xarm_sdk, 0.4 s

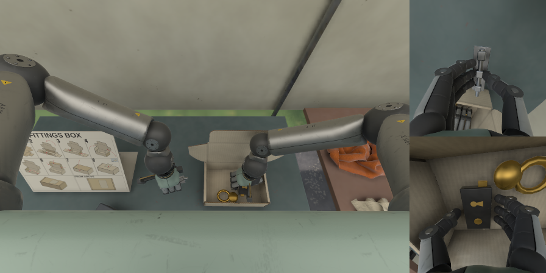R 340 -172 825, 3 -5 -100, 2 100 -5, 63, tips 0 -41 145, 23 39 147, 0 39 147, -23 39 147. L 319 127 916, 3 1 -100, 97 25 3, 12, tips 0 18 145, 23 -12 147, 0 -12 148, -23 -12 147. Base. Head 0 60. Camera 122 0 1613, 50 0 -87, 0 -100 0
right.set_servo_cartesian([339.7, -172.5, 825.4, -177.3, 1.9, 178.9])
right.set_gripper_position(425)
right.move_thumb(0.0, -41.5, 144.8)
right.move_index(23.0, 39.2, 147.1)
right.move_middle(0.0, 39.3, 146.9)
right.move_ring(-23.0, 39.3, 147.0)
left.set_servo_cartesian([318.5, 126.6, 915.6, 178.4, -0.2, 104.4])
left.set_gripper_position(78)
left.move_thumb(0.0, 17.6, 144.8)
left.move_index(23.0, -11.7, 147.4)
left.move_middle(0.0, -11.7, 147.7)
left.move_ring(-23.0, -12.1, 147.1)
base.move(0.0, 0.0, 0.0)
head.move(0.1, 60.0)

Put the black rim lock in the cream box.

right.set_servo_cartesian([339.6, -172.7, 855.6, -177.3, 1.9, 178.9])
right.set_gripper_position(435)
right.move_thumb(0.0, -42.5, 144.8)
right.move_index(23.0, 39.8, 147.1)
right.move_ring(-23.0, 39.8, 147.0)
left.set_servo_cartesian([318.5, 126.5, 916.2, 178.4, -0.2, 104.4])
left.set_gripper_position(1)
left.move_thumb(0.0, 2.2, 138.8)
left.move_index(23.0, -2.0, 143.3)
left.move_middle(0.0, -1.7, 143.6)
left.move_ring(-23.0, -4.0, 143.8)
